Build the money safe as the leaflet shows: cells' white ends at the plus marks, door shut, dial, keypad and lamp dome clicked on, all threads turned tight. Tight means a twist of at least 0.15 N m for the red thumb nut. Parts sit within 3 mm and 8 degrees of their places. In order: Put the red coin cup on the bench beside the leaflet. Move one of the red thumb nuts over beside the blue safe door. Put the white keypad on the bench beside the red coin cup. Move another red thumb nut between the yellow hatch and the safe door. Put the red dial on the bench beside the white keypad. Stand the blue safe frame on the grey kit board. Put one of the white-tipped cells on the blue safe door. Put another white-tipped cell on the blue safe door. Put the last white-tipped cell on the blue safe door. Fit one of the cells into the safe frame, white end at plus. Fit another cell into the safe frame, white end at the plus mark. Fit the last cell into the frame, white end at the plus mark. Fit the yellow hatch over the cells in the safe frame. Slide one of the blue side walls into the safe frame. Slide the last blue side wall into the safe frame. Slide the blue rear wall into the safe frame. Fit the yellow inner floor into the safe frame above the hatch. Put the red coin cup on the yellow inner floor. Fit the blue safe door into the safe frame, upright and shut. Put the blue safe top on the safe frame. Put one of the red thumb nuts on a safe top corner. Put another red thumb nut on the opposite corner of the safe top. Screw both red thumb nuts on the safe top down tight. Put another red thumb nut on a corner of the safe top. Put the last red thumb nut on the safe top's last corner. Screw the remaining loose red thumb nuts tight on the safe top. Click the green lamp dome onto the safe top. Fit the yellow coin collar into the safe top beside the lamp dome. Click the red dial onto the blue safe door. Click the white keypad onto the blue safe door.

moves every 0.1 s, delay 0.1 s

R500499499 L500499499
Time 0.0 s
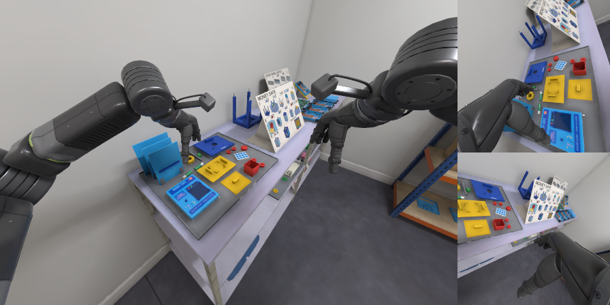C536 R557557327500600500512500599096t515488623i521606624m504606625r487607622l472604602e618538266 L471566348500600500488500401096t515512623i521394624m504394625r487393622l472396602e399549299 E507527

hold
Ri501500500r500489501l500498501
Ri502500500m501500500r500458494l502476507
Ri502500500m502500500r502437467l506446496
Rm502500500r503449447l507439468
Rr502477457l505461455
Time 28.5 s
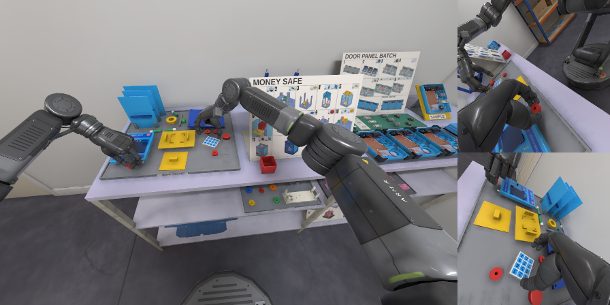C546 R482603373501600500408501539071t515504624i524590625m506590625r490540566l479539559e559562311 L414607336502600500401502517016t515468624i523438625m506436625r490457556l478458551e381570269 E496538

R502499499 L502498499
R503499499 L503498499
hold
hold
hold
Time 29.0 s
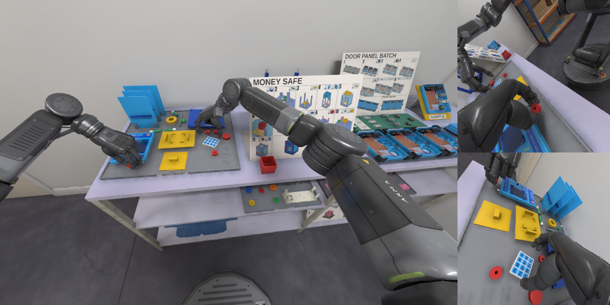C546 R483603373501600500408501539071t515504624i524590625m506590625r490540566l479539559e560562311 L415607336502600500401502517016t515468624i523438625m506436625r490457556l478458551e381570269 E496538

R503510498 L501507499
R504521498501500501500e504510499 L501514499
R504526498 L501515499
R502521499 L501508500
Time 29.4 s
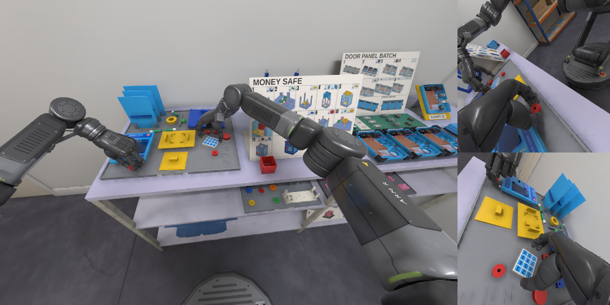C546 R483608373500600500408500539071t515504624i524590625m506590625r490540566l479539559e561564310 L415611336502600500401502517016t515468624i523438625m506436625r490457556l478458551e381571269 E496538

R501512498 L501503499
hold
R501499499
hold
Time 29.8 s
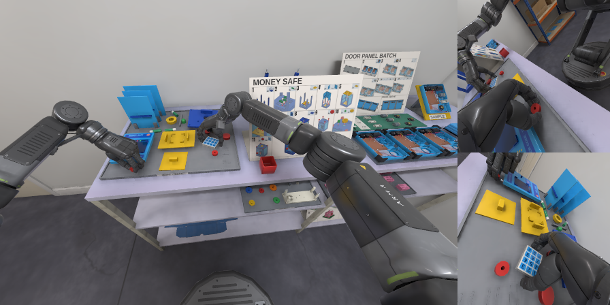C546 R484613373500600501408500539071t515504624i524590625m506590625r490540566l479539559e561567310 L415612336502600500401502517016t514468624i523438625m506436625r490457556l478458551e381572269 E496538

Rt500505500i500494500m500495500 Lt501493498i500503499m500504499
Lt501500500i500500501m500501500
Rt500505500i500494500m500495500 Lt500501500i500499500m500499500
Rt500505500i500494500m500495500 Lt500501500i500498500m500498500
Ri500495500m500495500 Lt500502500m500498500
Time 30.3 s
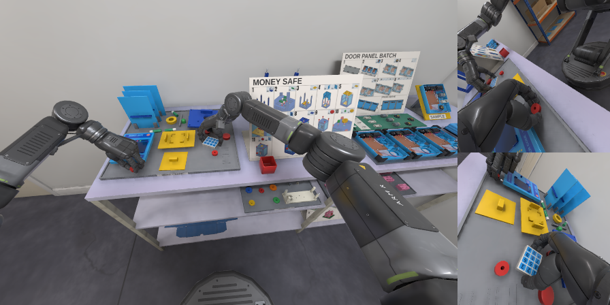C546 R483613373500600500408500539062t515508624i524584625m506585625r490540566l479539559e561567310 L415612336502600500401502517019t515470625i524437626m506435625r490457556l478458551e381572269 E496538

Rt500499500i500499500m500495500 Lt500503500i500497500m500497500
Rt500501500m500500501 Lt500506500i500496500m500496500r500502503l500501503
Rt500508500i500497500m500499500r500500499l500500499 Lt500506500m500497500r500501503
Rt500514499i499494500m500496499r500500497l500500497 Lt501506500m500499500r500502506l501502506
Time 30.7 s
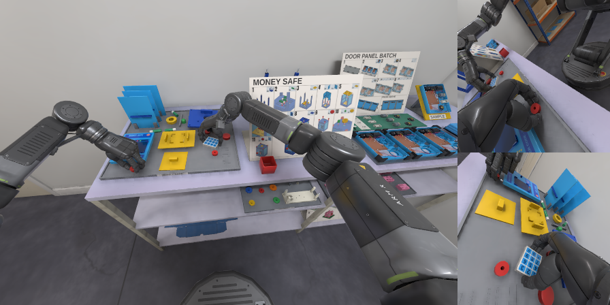C546 R483613373500600500408500539059t515508624i524582625m506581625r490540566l479539559e561567310 L415612336502600500401502517025t515473624i524433625m506432625r490457557l478458552e381572269 E496538

Rt501516499i499492500m500494499l501500497 Lt501502500i500499500l500501503
Rm500493499r500500497 Lt501500500i500499500r500500504l500500503
Rt501515498i500491499m500492498r500500497l501501498 Lt500499500r500500502l500500502
R501497499l501501498 L501496499r500500502
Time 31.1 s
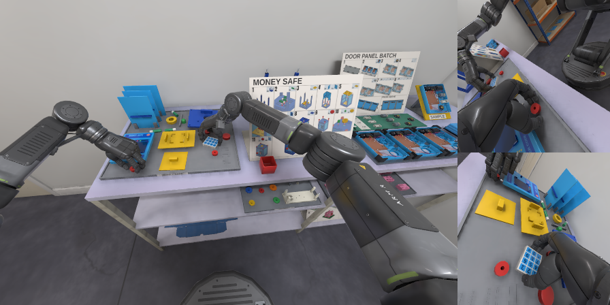C546 R483613373500600500408500539056t515511624i523581626m506582625r490540563l479539557e561567310 L415612336502600500401502517031t515477624i524431625m506430625r490459563l478460557e381572269 E496538

R501495499r500500497l500500498 L501493499t500499500
R501489499r500500497l500500498 L501487499r500500502l501500501
R501482498 L501482499r500501501
R501476498m499493499r500501497l500501498 L501477499r500501501
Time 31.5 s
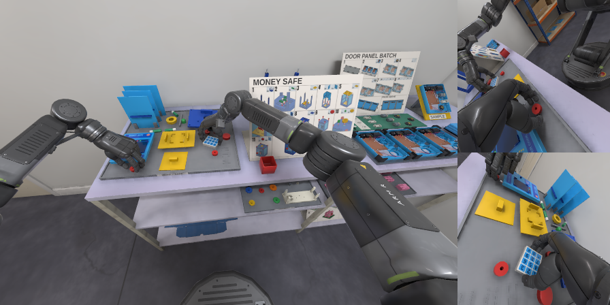C546 R484611373500600500408500539055t515510624i524580625m507581625r490540560l479540554e561566310 L415610336502600500401502517030t515476624i524431625m506430625r490459565l478460558e381571269 E496538

R501472499 L501474499l500501501
R501475499 L501476499
R501483499r499501499l500501499 L501483499
R501492499 L501492499
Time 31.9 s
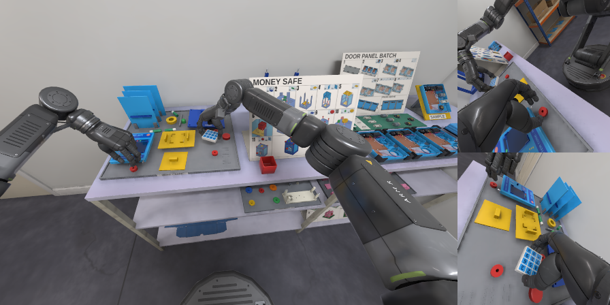C546 R484602373500600501408499539055t515510624i524580625m506581625r491541557l479541552e562562311 L415602336502600500401502517030t515476624i524431625m506430625r490460566l479461560e381568270 E496538

hold
Rt502516499r500502499
hold
hold
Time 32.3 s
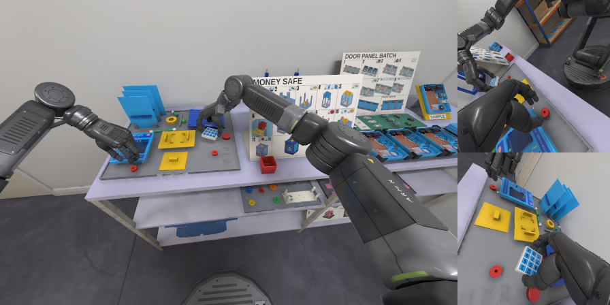C546 R484600373500600500408500539055t515510624i524580625m506581625r490542556l478541551e561561311 L415600336502600500401502517030t515476624i524431625m506430625r490460566l479461560e381568270 E496538

R514491479 L524498505500486501500i500499500e499500499
R528484460e552496494 L546498512500472501500t500501500m500499500e498502498
R542481450e566495488 L561497515500464501500e500503500
R547483450e562496483 L562496515500463500500t500502500i500499500m500498500e503503503
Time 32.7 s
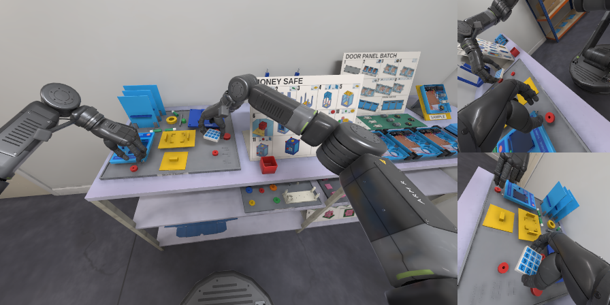C547 R488597366500600501408500539055t516510624i524580625m506581625r490543556l478541551e572560309 L423600338501600500400501500031t515476624i524430625m506430625r490460566l479461560e381568269 E496538

R548488456499501500500e557498479 L561497516500462499500m500499500
R549493461498501500500 L560498516501462499500
R552497466 L561498517501462500500
R556498469 L561497516501463500500
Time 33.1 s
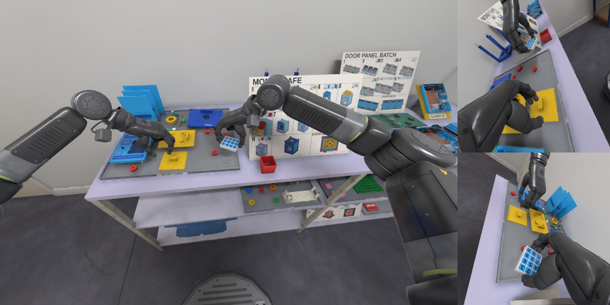C546 R505593349500600501408499540055t516510624i524580625m506581625r490543556l478541551e594559302 L445599345500600499412500452034t515478624i524429625m506429625r490460566l479461560e382568273 E496538

R560499472499501500500 L562497516501463500500
R562499475499501501500 L562497516501462500500
R563500481499501501500e543497456 L561497516501463500500
R563501488499501500500 L557498515501464501500
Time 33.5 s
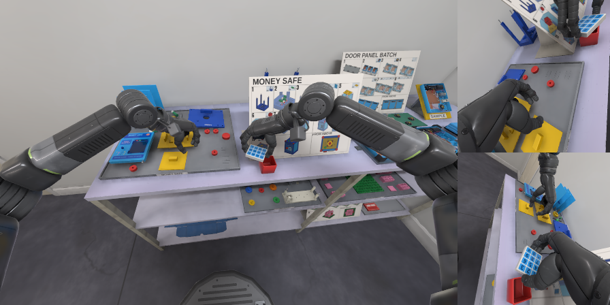C547 R527592338499600500409499541055t516510624i524580625m506581625r490543556l478541551e614560287 L468599351500600499446499416034t515478624i524429625m506429625r490460566l479461560e394567285 E496538

R560506497499501500500t500516498i499492499m500494499 L544503512501472501500
R555513505499501500500 L529508508501481500500
R546522516 L513510504500491500500
R536529522 L503507501
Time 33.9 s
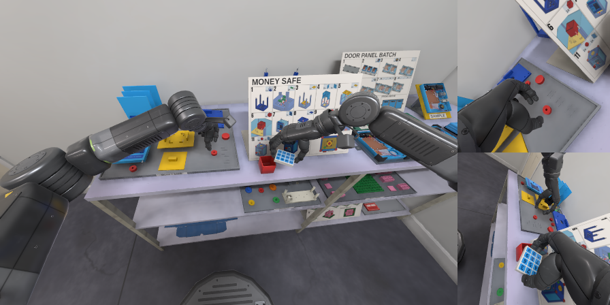C546 R550595336498600499409498542055t515511624i524581625m506581625r490543556l478541551e625560272 L486600356500600500481500402034t515478624i524429625m506429625r490460566l479461560e412567296 E496538

R521530517
R510527508 L499500499
R502517501 L500498498501500500500
R500508499 L500498498
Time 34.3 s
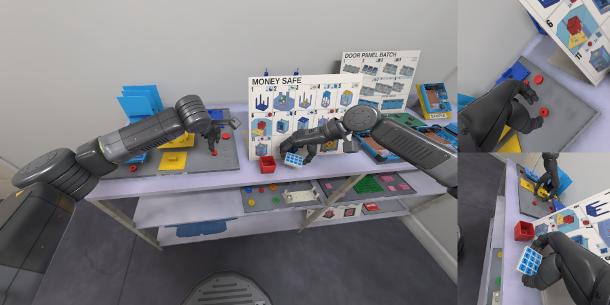C547 R561607342498600499409499542055t515511624i524581625m506581625r490543556l478541551e626564270 L487602357500600499484499401034t515478624i524429625m506429625r490460566l479461560e414568296 E496538

R499502499
hold
hold
hold
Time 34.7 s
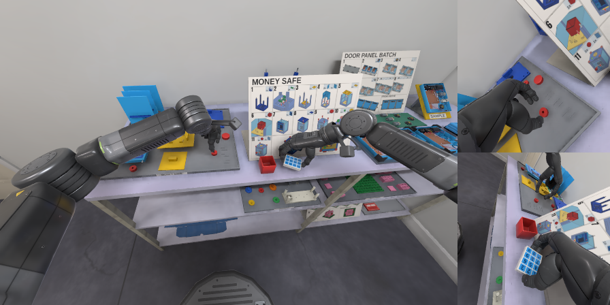C546 R561609343498600499409499542055t515511624i524581625m506581625r490543556l478541551e626564270 L487602357500600500484500401034t515478624i524429625m506429625r490460566l479461560e414568296 E496538

L499499499
hold
R498498499 L498499499
L497499499
R498498499
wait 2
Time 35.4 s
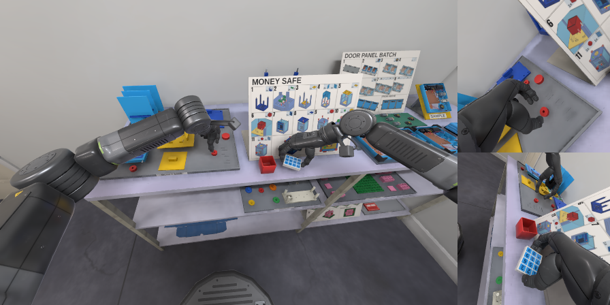C546 R561609343498600499409499542055t515511624i524581625m506581625r490543556l478541551e626564270 L487602357500600500484500401034t515478624i524429625m506429625r490460566l479461560e413569296 E496538

R498507498500501500500 L499510498
R498514498 L499521498e498510497
R498515498 L499526498e498511497
R499509499e499500501 L499521499e499508498
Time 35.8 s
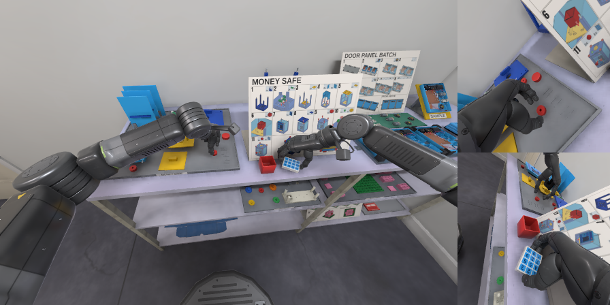C546 R560613342498600499410499543055t515511624i524581625m506581625r490543556l478541551e626565270 L487608357500600500484500401034t515478624i524429625m506429625r490460566l479461560e413570296 E496538

R499503499 L499512499
hold
hold
hold
Rt501508500i500496500m500496500 Lt500495500i500505500m500505500
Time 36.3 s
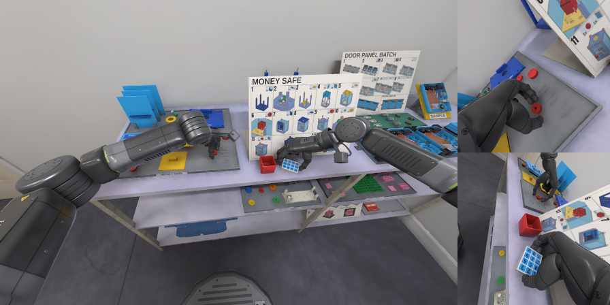C546 R560614342498600499410499543055t515511624i524581625m506581625r490543556l478541551e626565270 L487612356500600500484500401034t515478624i524429625m506429625r490460566l479461560e413573295 E496538

Rt501500500i500499500m500499500
Rt500499500i500501500m500501500 Lt500495500i500505500m500505500
Rt500499500i500502500m500502500 Lt500495500i500505500m500505500
Rt500499500i500502500m500503500 Lt500496500i500505500m500505500
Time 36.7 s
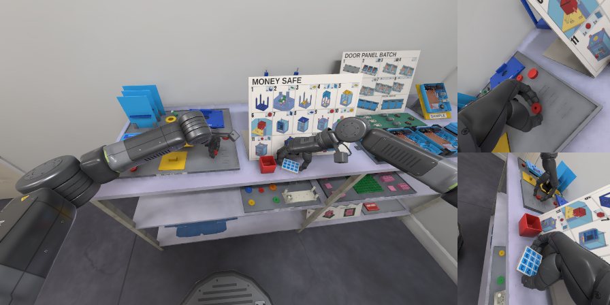C546 R560614342498600499410499543059t515509624i524582625m506582625r490543556l478541551e626565270 L487612356500600500484500401023t515473624i524434625m506434625r490460566l479461560e413573295 E496538

Rt500498500i500503500m500503500 Lt500496500i500505500m500505500
Rt500495500i500505500m500505500r500498504l500500502 Lt500499500i500501500m500501500
Rt500495500i500505500l500499503 Lt500493498i499502499m500503498r500500499l500500499
Rt500496500r500498507l501498506 Lt501487496i499504498m500505497r500500497l501500497
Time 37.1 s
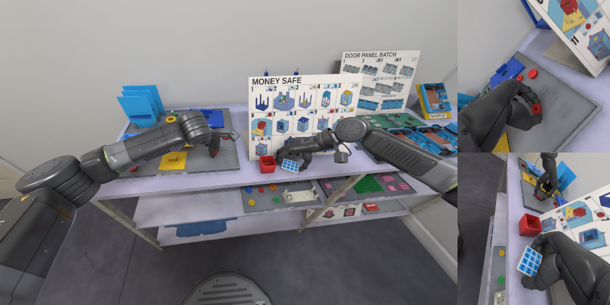C546 R560614342498600499410499543066t515506624i524586625m506587625r490542558l478541552e626565270 L487612356500600500484500401019t515472625i524437626m506437626r490460566l479461560e413573295 E496538

Rt500499500 Lt501485495i499506498m500507497
Rt500501500r500500504l500500503 Li499507498r500500497l501499497
Rr500500502l500500502 Li499508498m499508497r500500497l501500497
R499497499r500500502l500500502 L499497499l500500498
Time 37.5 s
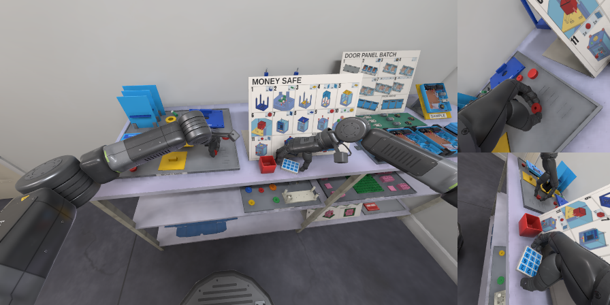C546 R560614342498600499410499543069t515504624i524588625m506588625r490541564l478540557e626565270 L487612356500600500484500401017t516469624i524438625m507437625r491460562l479461556e413573295 E496538

R499493499 L499494499r500500497l500500498
R499487499t500501500 L499489499
R499482499r500500501 L499483499r499500497l500499498
R499478499 L499476499
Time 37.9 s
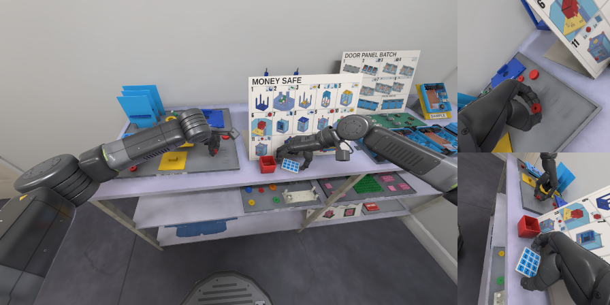C547 R560612342498600499410499543069t515505624i524588625m506588625r490541565l478539559e626565270 L487610356500600500484500401016t515469624i524438625m506438625r491460559l479461554e413572295 E496538

R499474499 L500472499
R500476499 L500476499r500499499l500499499
R500483500 L499484500
R499492499 L499492499
